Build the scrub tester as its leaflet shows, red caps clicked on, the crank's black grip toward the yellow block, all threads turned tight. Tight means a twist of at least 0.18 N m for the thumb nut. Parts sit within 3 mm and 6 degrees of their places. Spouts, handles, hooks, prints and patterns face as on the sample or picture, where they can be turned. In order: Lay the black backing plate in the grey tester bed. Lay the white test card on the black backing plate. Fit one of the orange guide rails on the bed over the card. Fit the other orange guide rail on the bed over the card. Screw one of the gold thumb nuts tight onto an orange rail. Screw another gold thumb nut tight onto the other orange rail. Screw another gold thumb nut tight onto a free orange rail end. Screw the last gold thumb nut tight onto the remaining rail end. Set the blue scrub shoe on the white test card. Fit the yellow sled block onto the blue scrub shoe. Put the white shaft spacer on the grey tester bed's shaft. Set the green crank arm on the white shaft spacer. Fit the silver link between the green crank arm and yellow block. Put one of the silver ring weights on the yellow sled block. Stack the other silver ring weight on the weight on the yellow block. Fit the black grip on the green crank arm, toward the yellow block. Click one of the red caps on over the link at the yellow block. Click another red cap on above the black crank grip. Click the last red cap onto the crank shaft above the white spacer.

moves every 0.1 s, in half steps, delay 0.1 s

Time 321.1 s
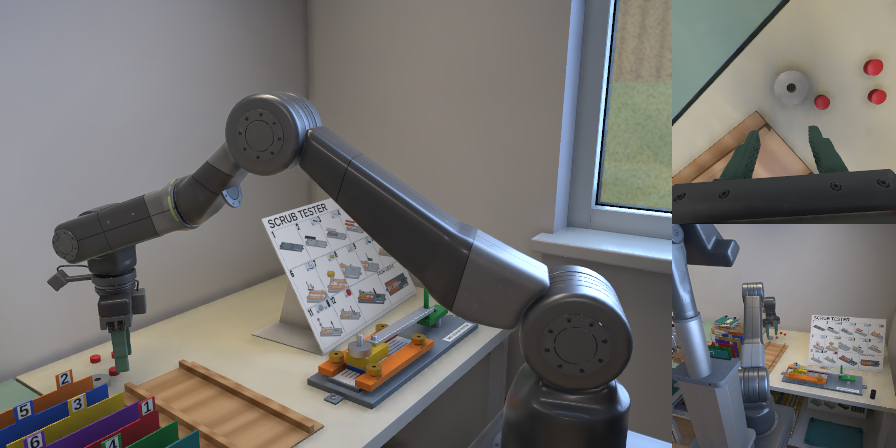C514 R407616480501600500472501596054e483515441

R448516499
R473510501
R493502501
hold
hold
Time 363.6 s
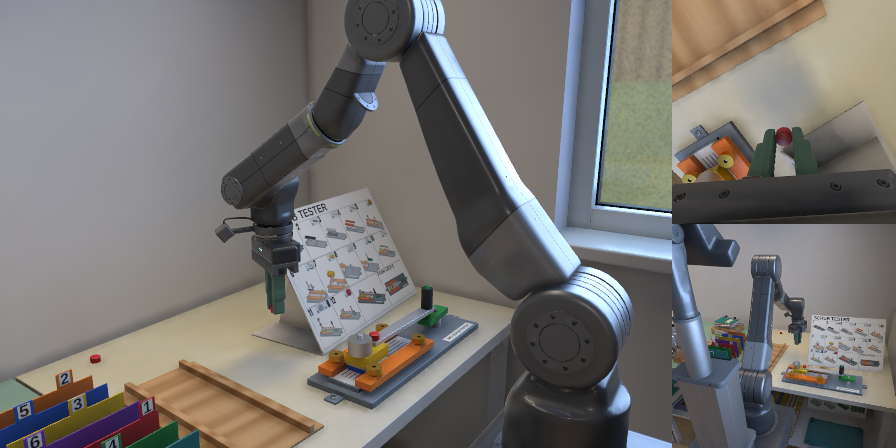C514 R476599500500600500454500589017e523480448

R598486533
R598486535500504497500
R598488535
R598488536500504500500
R599488537
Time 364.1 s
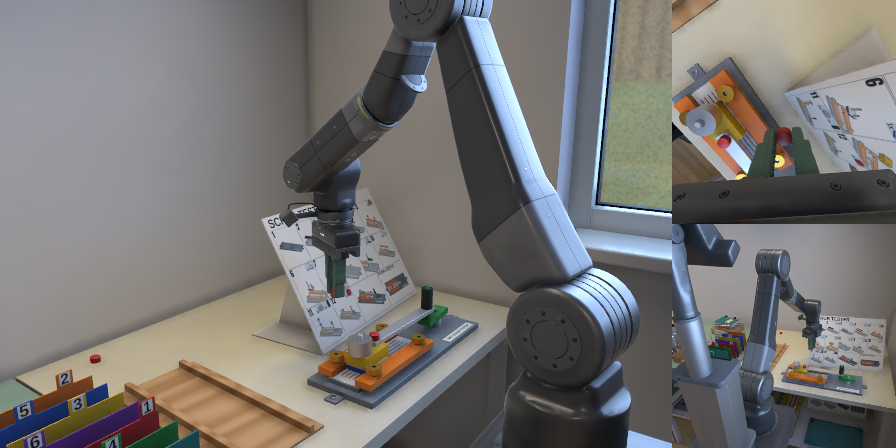C514 R503596509500600500457500590017e537475450

R599488537501502499500
R598488536501504499500
R595488535
R592488535501502499500
R583490533501502499500
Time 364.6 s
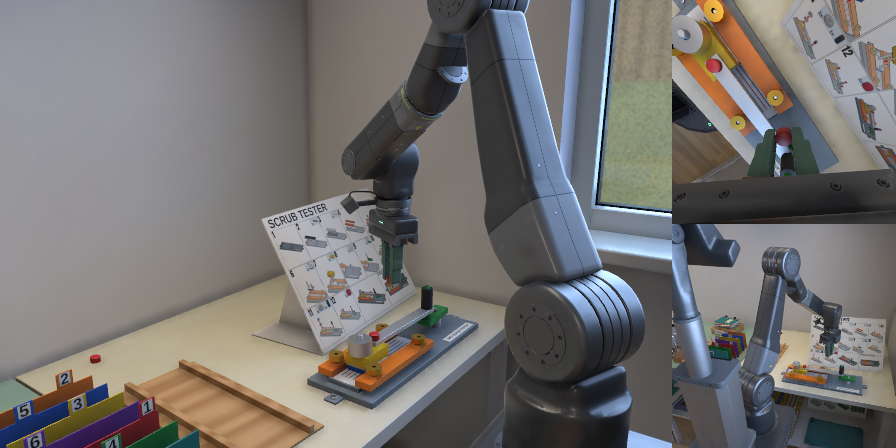C514 R529593520499600500460500591017e549473453

R566492524500502500500
R548494517499502499500
R525496509
hold
R500498497
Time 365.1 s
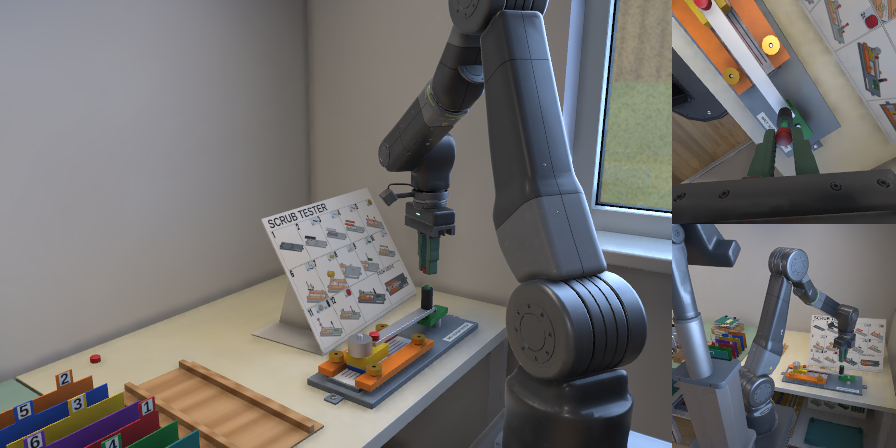C514 R545591526500600499461500592017e555473456

hold
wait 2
R499500496
hold
hold
R500498497
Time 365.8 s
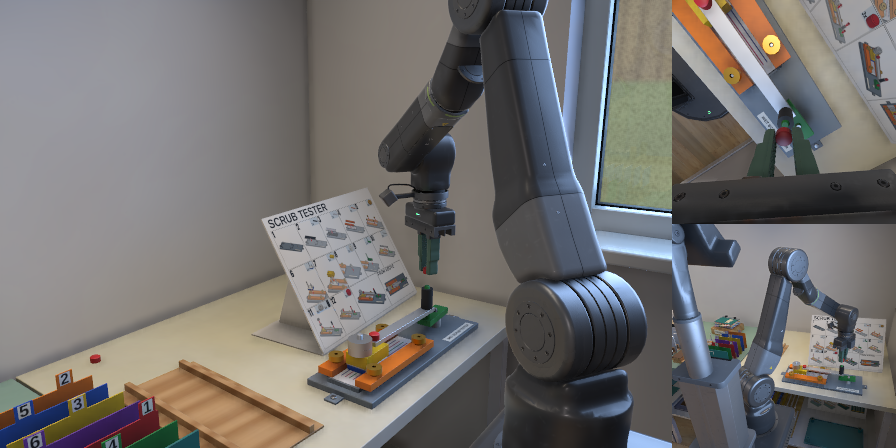C514 R545591526500600500461500592017e555473456

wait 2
R501512499
R500524500
R500528500
R500522497
R500516497
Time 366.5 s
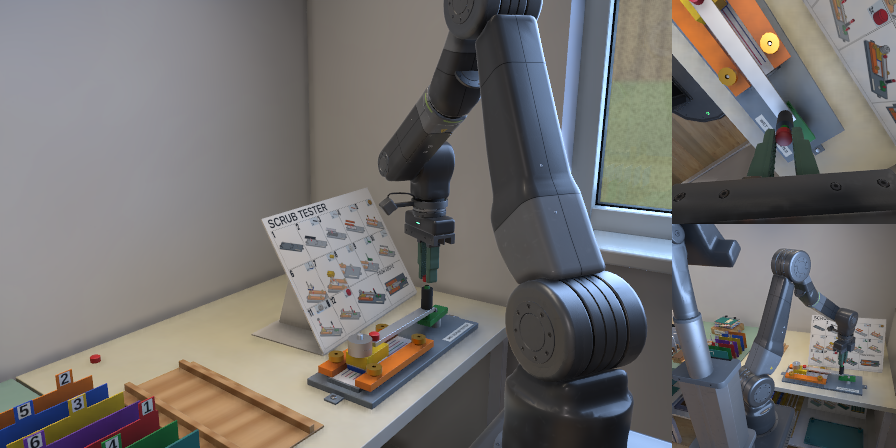C514 R545596526500600499461501592017e554474459

R501510499
R501506499
R500504500
R500504500
R501504501
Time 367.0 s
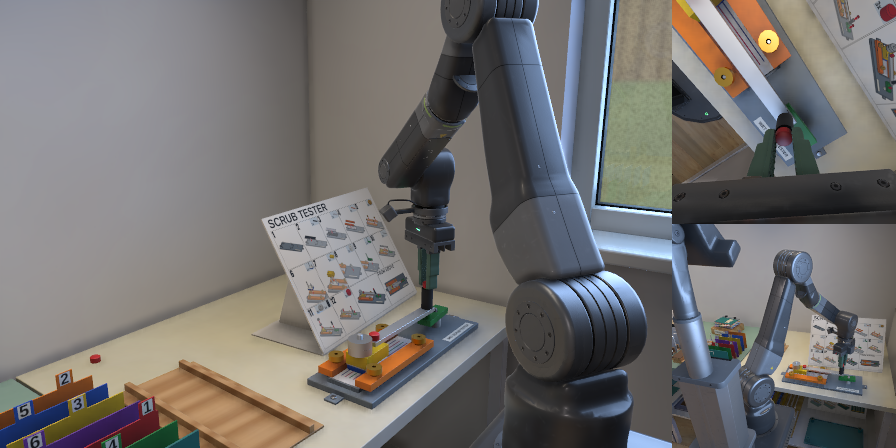C514 R545599526500600500461501592017e553475461

R501506501
R501508501
R501514501
R503518503
R504524501
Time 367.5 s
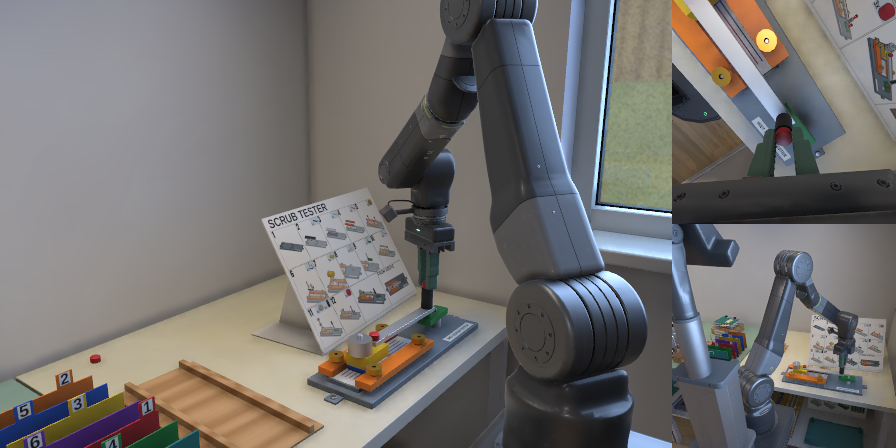C514 R545599527500600500461500592017e553475462

R504528501
hold
R504528504
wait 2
R504520501
R504514501
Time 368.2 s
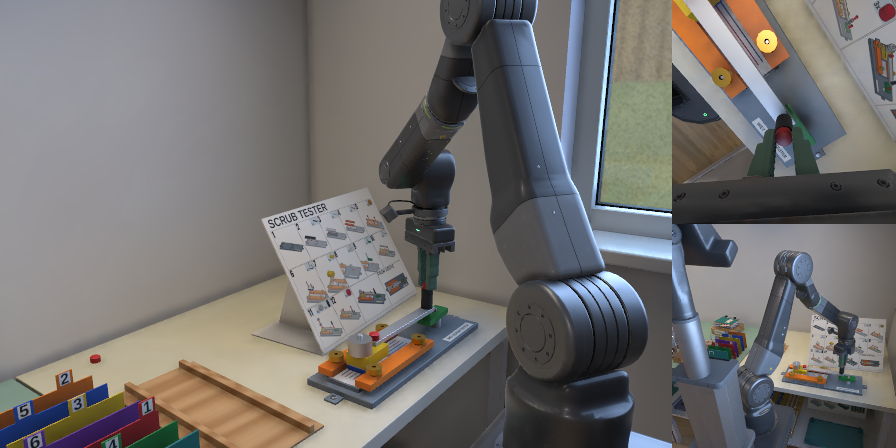C514 R545599527499600500461500592017e553476462

R503508500
R501502499
R500496497
R499490496
hold
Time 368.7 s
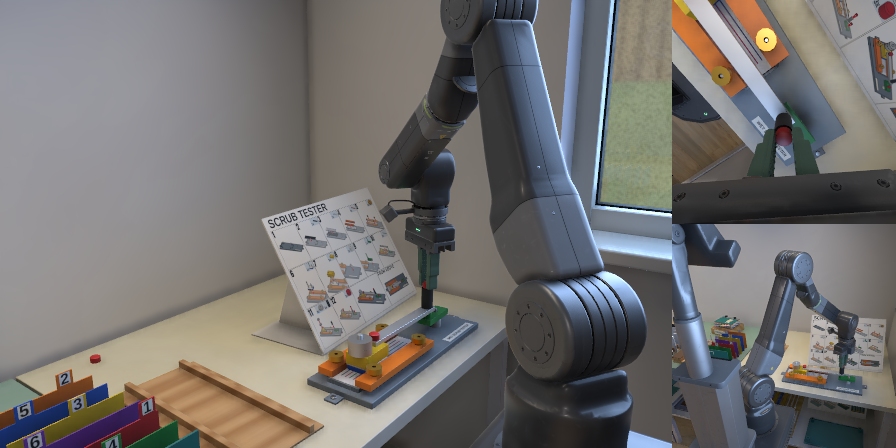C514 R545599527500600500461500592017e553475461

R500494497
hold
hold
R500502497
R499506499501500501510
R499504499501500501506
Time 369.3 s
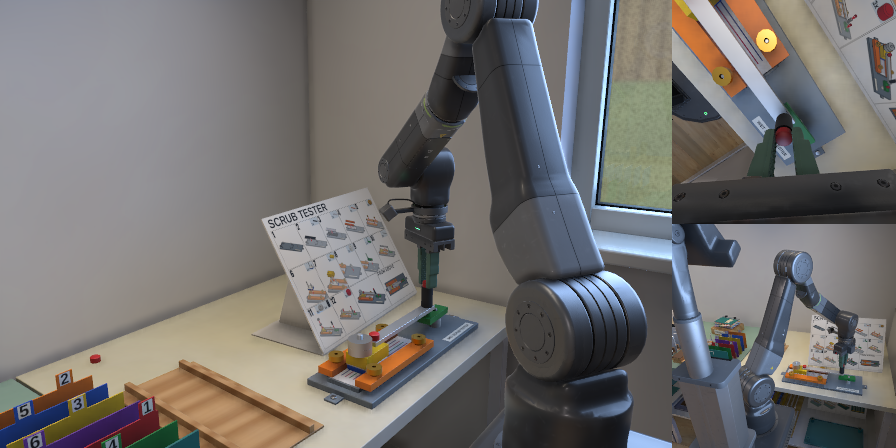C514 R545599527500600500461500592017e553475461

hold
hold
hold
hold
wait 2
R494484494500498500500
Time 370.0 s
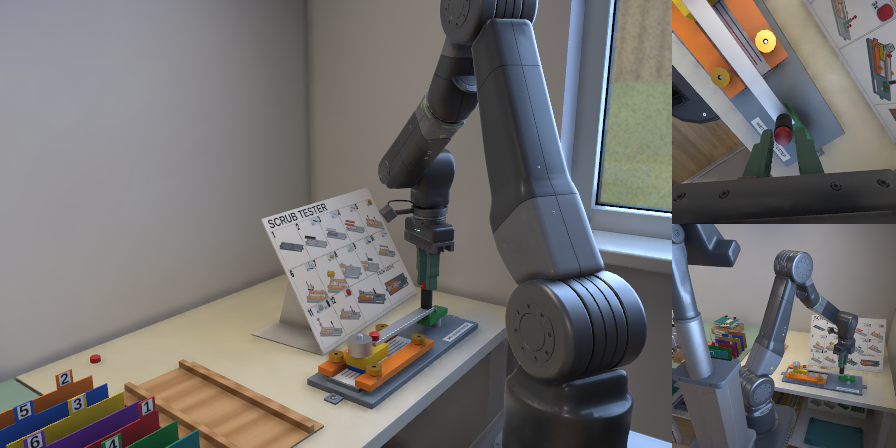C514 R545599527500600500461500592023e553475461

R483472491500492500500
R460476480501482501500
R438488469501474501507
R425496465501470501500
R422496465503468503500
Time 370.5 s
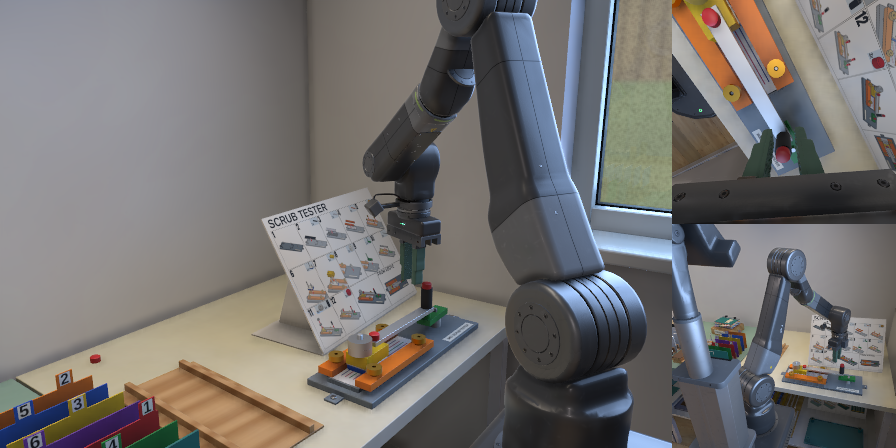C514 R535595522499600501448499585023e551473456

R421496463503466503500
R421498463501466504500
R422498465501466504500
R422498465503466503500
R422500465503466503500
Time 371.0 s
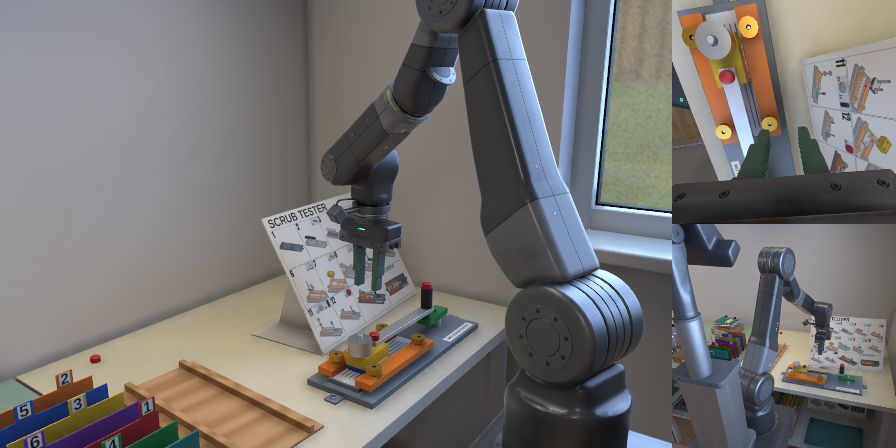C514 R513594513496600502423496564030e544473450

R421500466503466503500
R419502470503468503500
R419502473503468503500
R419504476503466503500
R418506477504466501500
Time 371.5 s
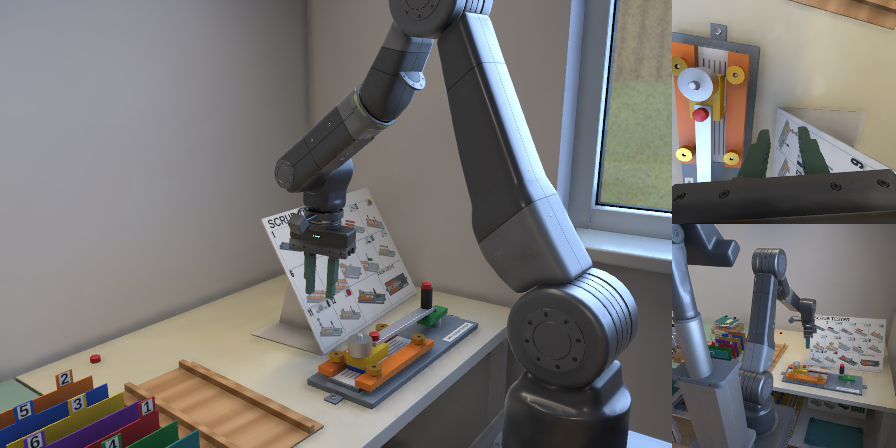C514 R491595505494600504407493537030e535474447

R418508480504466501500
R417510484503466503500
R418512489503468503500
R418514491504468501500
R417516496506466503500
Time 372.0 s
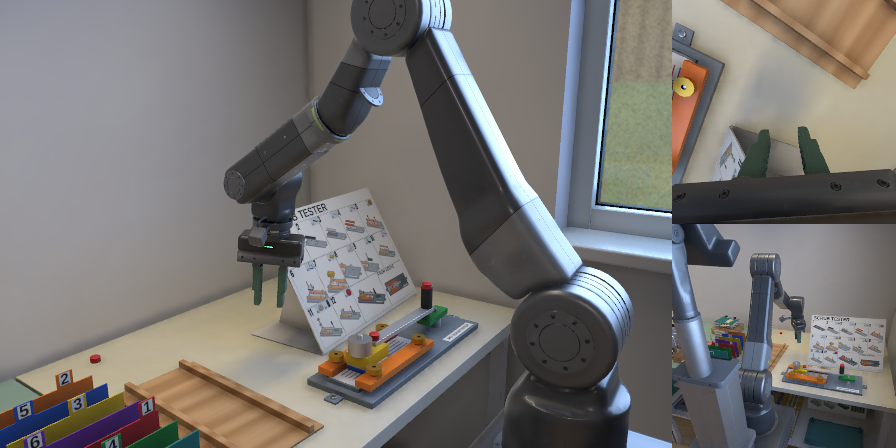C514 R468598501491600505401491505030e523480446

R417518498506466503500
R419520501504466501500
R419520501504468501500
R418520503506468503500
R418520503506466503500
